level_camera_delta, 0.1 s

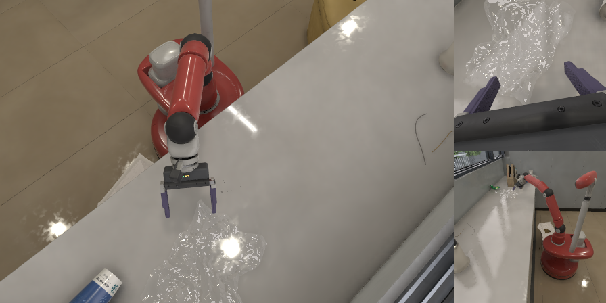R -98 986 331, 7 72 -69, -100 0 -10, 110. Camera 1882, 0 89 45, 100 0 0

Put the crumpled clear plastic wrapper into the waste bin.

R520516457498502499500
